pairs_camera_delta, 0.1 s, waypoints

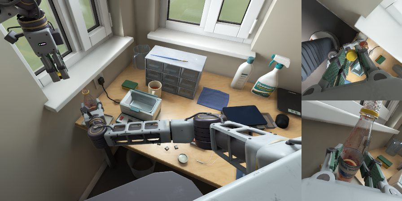R -292 29 792, -43 -46 78, 90 -32 30, 58. L -304 -95 531, -1 68 73, -46 -65 60, 29. Camera 733, 0 -68 -73

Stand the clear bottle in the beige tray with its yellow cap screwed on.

R: position x=+1 y=+11 z=+12 rotation rx=+0.0 ry=-0.1 rz=+0.1 grip=-4 | L: position x=+4 y=+3 z=+27 rotation rx=+0.1 ry=+0.6 rz=+0.2 grip=-8
